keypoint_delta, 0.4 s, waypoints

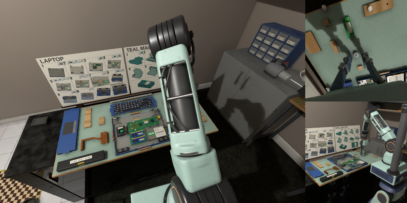R 156 644 576, 0 100 0, 27 0 -96, 33. Base. Camera 686, 0 72 69, 100 0 0

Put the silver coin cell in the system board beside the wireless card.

R500500500505500482495500518
